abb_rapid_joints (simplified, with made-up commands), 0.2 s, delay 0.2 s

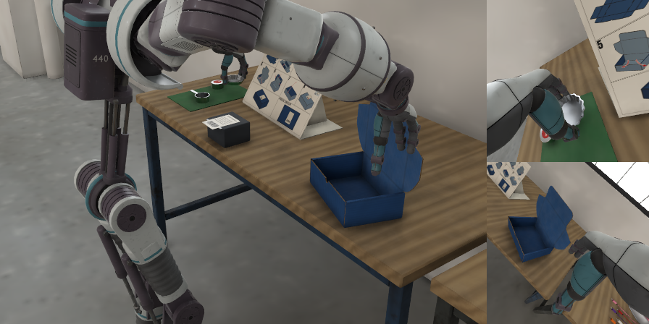R joints 51 120 -65 126 107 -25 -15, 382 -557 1107, 0 0 -100, 96 29 0, 119, tips 21 -14 151, 30 130 153, 6 131 155. L joints 36 49 -15 70 47 -55 6, 744 642 873, 1 0 -100, -98 -19 -1, 80, tips 22 -9 153, 30 -109 155, 6 -108 154. Torso joints 556. Base. Camera -579 -1381 1741, 49 73 -47, 82 -57 -2
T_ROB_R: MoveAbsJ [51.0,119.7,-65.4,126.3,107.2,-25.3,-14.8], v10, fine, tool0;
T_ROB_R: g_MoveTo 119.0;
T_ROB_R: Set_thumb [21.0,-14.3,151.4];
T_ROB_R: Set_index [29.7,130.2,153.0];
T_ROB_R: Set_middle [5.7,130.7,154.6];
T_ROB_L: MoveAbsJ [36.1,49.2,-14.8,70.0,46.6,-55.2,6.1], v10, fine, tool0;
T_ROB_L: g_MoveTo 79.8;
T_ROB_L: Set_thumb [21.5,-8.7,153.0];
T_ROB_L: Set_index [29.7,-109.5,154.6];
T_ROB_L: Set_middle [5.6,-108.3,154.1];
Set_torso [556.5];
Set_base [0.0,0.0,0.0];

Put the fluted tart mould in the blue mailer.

T_ROB_R: MoveAbsJ [50.9,119.5,-65.6,126.2,107.1,-25.3,-14.8], v10, fine, tool0;
T_ROB_R: Set_thumb [21.1,-14.2,151.5];
T_ROB_R: Set_middle [5.6,130.6,153.9];
T_ROB_L: MoveAbsJ [35.0,50.5,-15.4,74.1,46.0,-56.8,9.6], v100, fine, tool0;
T_ROB_L: g_MoveTo 65.1;
T_ROB_L: Set_thumb [22.1,-22.3,152.9];
T_ROB_L: Set_index [29.5,-101.9,154.8];
T_ROB_L: Set_middle [5.8,-103.0,153.5];
Set_torso [557.7];
Set_base [0.0,0.1,0.0];
